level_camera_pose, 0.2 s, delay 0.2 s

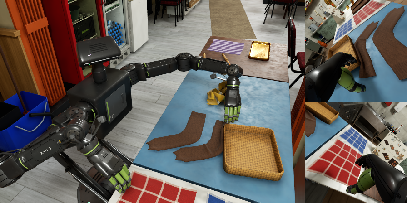R -145 701 541, 0 100 1, 90 1 -44, 81, tips 15 -1 124, 21 94 126, 4 96 125, -12 96 122, -28 96 106. L 358 794 996, 0 100 1, 19 -1 98, 80, tips 15 2 124, 21 -92 125, 4 -96 125, -12 -96 122, -28 -96 106. Base. Camera 1661, -1 58 82, 100 3 0
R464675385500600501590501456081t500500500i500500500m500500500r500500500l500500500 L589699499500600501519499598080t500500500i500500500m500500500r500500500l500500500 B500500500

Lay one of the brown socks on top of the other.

R481678400499600501596501471046t500520500i500482500m500481500r500481500l500482503 L590695496506600500519498598056t500480500i500519500m500495500r500519500l500518503
